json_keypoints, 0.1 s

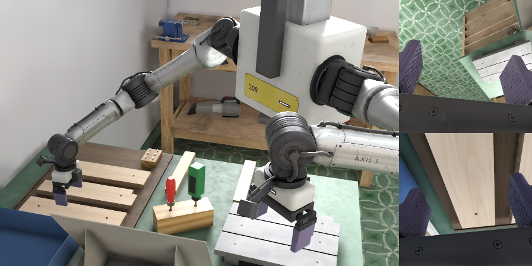R 531 -438 107, 0 0 -100, -77 -63 0, 94. L 461 410 521, 0 0 -100, 0 -100 0, 94. Base. Camera 979 855 1088, -53 -69 -50, -80 60 2
{"right": {"points": [531.0, -438.0, 227.1, 575.3, -401.6, 107.3, 487.2, -473.9, 107.0]}, "left": {"points": [461.0, 410.0, 641.2, 461.0, 353.0, 521.2, 461.0, 467.0, 521.2]}, "base": [0.0, 0.0, 0.000]}

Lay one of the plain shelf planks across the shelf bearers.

{"right": {"points": [531.0, -437.9, 203.1, 575.3, -401.5, 83.3, 487.2, -473.9, 83.0]}, "base": [-0.1, 0.0, 0.000]}
